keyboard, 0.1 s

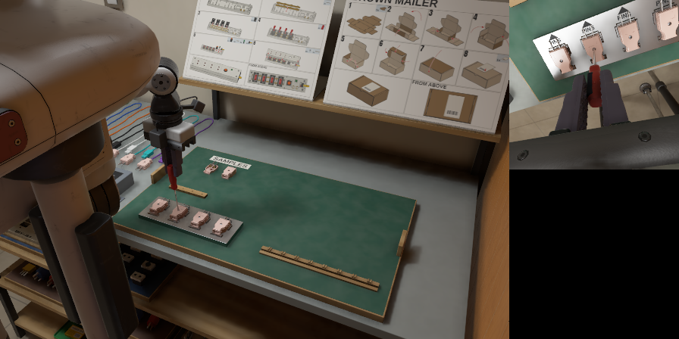R -189 541 856, 0 100 -1, 85 -1 -53, 15. Base. Camera 1505, 0 54 84, 100 0 0

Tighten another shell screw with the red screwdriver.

> r3 x10
